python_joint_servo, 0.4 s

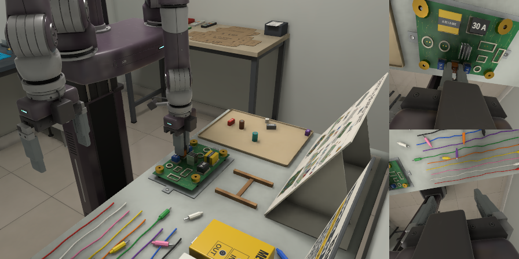R joints 45 15 30 107 0 29 -45, 299 -428 243, 0 1 -100, 0 -100 -1, 94. L joints -45 48 36 90 0 6 45, 304 -57 47, 0 0 -100, -1 -100 0, 14. Torso joints 823. Base. Camera 833 -739 606, -50 71 -50, 82 57 -2
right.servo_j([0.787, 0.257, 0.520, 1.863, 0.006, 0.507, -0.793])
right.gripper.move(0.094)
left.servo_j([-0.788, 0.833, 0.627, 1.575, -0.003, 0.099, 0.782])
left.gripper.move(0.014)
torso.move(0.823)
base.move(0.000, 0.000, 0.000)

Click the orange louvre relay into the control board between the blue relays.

right.servo_j([0.786, 0.257, 0.520, 1.862, 0.006, 0.507, -0.792])
left.servo_j([-0.788, 0.848, 0.628, 1.564, 0.001, 0.093, 0.777])
left.gripper.move(0.000)
